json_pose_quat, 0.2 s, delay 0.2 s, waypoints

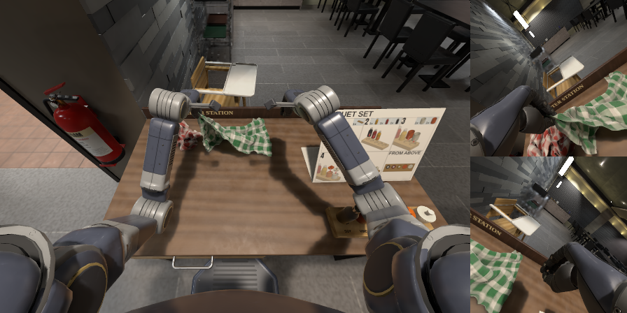R 596 -184 1037, 29 -2 -96, 96 -5 29, 0, tips 16 44 122, 25 51 126, 5 49 125, -10 41 60, -22 40 55. L 596 138 1036, 29 1 -96, -96 0 -29, 0, tips 13 -39 125, 24 -47 125, 6 -51 126, -10 -43 56, -22 -42 51. Base. Head 0 54. Camera 107 -1 1451, 58 0 -81, 0 -100 0
{"right": {"position": [0.596, -0.184, 1.037], "rotation": [0.107, 0.717, 0.681, 0.100], "gripper": 0.000, "thumb": [0.016, 0.044, 0.122], "index": [0.025, 0.051, 0.126], "middle": [0.005, 0.049, 0.125], "ring": [-0.010, 0.041, 0.060], "little": [-0.022, 0.040, 0.055]}, "left": {"position": [0.596, 0.138, 1.036], "rotation": [0.106, -0.700, 0.699, -0.102], "gripper": 0.000, "thumb": [0.013, -0.039, 0.125], "index": [0.024, -0.047, 0.125], "middle": [0.006, -0.051, 0.126], "ring": [-0.010, -0.043, 0.056], "little": [-0.022, -0.042, 0.051]}, "base": [0.000, 0.000, 0.000], "head": [0.000, 0.949]}

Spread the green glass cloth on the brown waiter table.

{"right": {"rotation": [0.105, 0.718, 0.681, 0.100], "thumb": [0.016, 0.045, 0.122], "index": [0.024, 0.050, 0.126], "middle": [0.005, 0.050, 0.125], "ring": [-0.010, 0.042, 0.059], "little": [-0.021, 0.040, 0.055]}, "left": {"position": [0.601, 0.134, 1.037], "rotation": [0.102, -0.700, 0.700, -0.099], "thumb": [0.020, -0.078, 0.105], "index": [0.018, -0.031, 0.116], "middle": [0.005, -0.033, 0.115], "ring": [-0.010, -0.044, 0.056], "little": [-0.021, -0.041, 0.052]}, "base": [-0.003, 0.003, 0.000]}
